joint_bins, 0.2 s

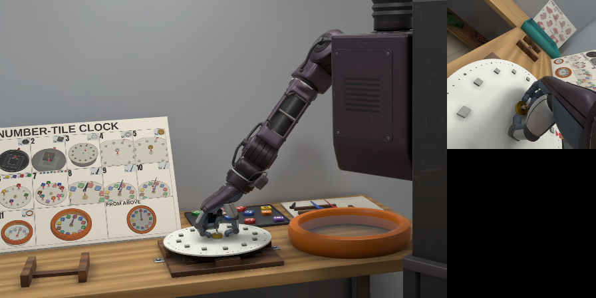R joints 98 18 -141 95 30 -13 80, 500 -4 818, 0 0 -100, 61 79 0, 16, tips 15 20 91, 14 60 92, 5 37 62, -8 33 54, -18 32 49. Torso joints 665. Base. Camera -662 994 1276, 74 -65 -17, -67 -74 -4

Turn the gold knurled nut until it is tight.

132 121 115 115 124 164 114 51 128 128 128 128 128 128 128 128 128 128 129 129 128 128 128 128 128 128 128
